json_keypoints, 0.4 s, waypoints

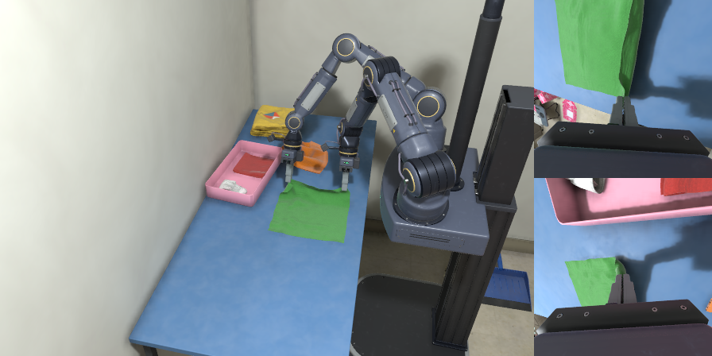R 523 -94 70, 2 35 -94, -6 -93 -35, 1. L 310 -92 69, -2 36 -93, 4 -93 -36, 2. Base. Camera 190 1301 1159, 23 -76 -60, -96 -26 -3
{"right": {"points": [520.0, -136.4, 182.3, 523.1, -84.0, 73.8, 521.9, -104.1, 66.2]}, "left": {"points": [311.8, -135.0, 181.1, 310.4, -102.2, 65.2, 309.5, -82.0, 73.0]}, "base": [0.0, 0.0, 0.000]}

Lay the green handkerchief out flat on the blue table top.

{"right": {"points": [519.7, -177.2, 149.9, 523.2, -118.6, 44.8, 522.1, -136.8, 36.5]}, "left": {"points": [311.2, -174.2, 148.8, 309.9, -134.4, 35.2, 309.1, -116.1, 43.4]}, "base": [-0.1, 0.0, 0.000]}
